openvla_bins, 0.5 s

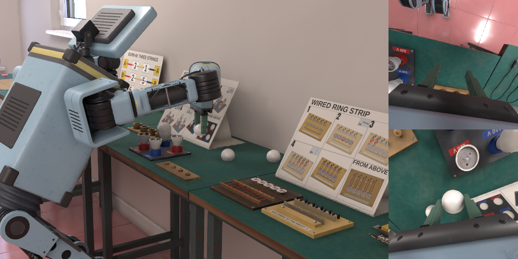R 25 -2 2116, -1 97 24, -39 -23 89, 49. L -351 -76 2283, -1 97 24, -54 -20 82, 60. Base. Camera 603, 1 -97 -24

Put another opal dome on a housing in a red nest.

68 121 140 128 100 121 109 128 128 128 128 128 128 139 128 128 128
